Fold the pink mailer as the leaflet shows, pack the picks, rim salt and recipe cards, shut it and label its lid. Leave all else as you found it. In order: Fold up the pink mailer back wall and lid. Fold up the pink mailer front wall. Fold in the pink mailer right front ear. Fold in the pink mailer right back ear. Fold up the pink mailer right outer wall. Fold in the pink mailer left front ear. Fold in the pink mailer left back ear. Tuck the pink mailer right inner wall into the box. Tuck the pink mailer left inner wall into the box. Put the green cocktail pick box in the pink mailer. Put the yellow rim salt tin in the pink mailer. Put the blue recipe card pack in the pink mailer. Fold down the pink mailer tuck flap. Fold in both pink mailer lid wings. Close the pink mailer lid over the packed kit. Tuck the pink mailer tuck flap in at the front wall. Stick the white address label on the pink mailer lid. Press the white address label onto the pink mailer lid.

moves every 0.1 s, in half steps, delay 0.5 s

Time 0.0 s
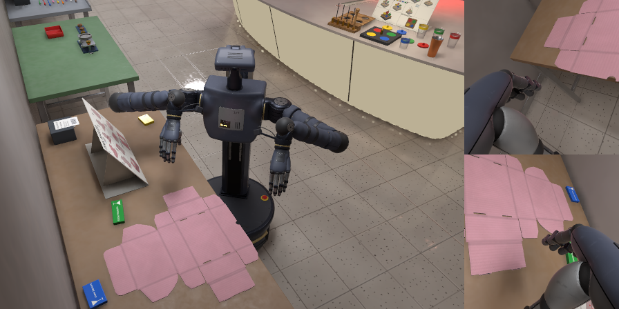C541 R446770564500600500481500402096t515488623i521606624m504606625r487607622l472604602e380746620 L546773521500600500519500598096t515512623i521394624m504394625r487393622l472396602e618761571

hold
E491500
E469501
E438502
E405502
E378503
E360503
E355504
E362503
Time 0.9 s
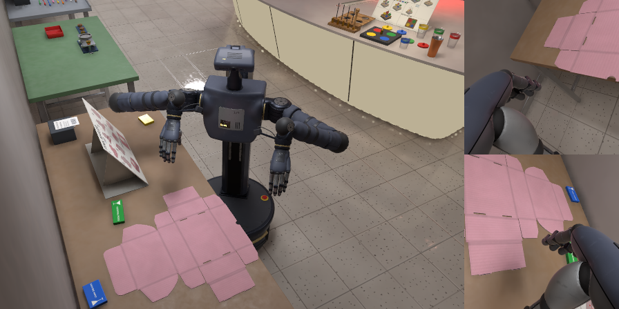C541 R446770564500600500481500402096t515488623i521606624m504606625r487607622l472604602e380746620 L546773521500600500519500598096t515512623i521394624m504394625r487393622l472396602e618761571

E381503
E411502
E447502
hold
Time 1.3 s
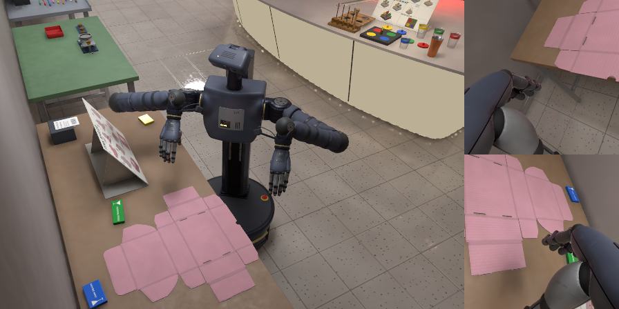C541 R446770564500600500481500402096t515488623i521606624m504606625r487607622l472604602e380746620 L546773521500600500519500598096t515512623i521394624m504394625r487393622l472396602e618761571

hold
hold
hold
hold
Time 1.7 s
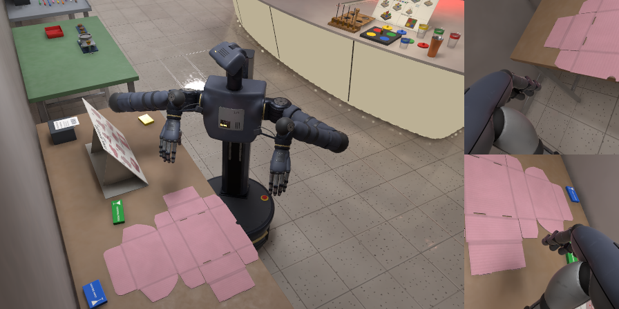C541 R446770564500600500481500402096t515488623i521606624m504606625r487607622l472604602e380746620 L546773521500600500519500598096t515512623i521394624m504394625r487393622l472396602e618761571

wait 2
B500500505
B500500514
B500500524
L504500500 B500500534
R503500499 B500500543
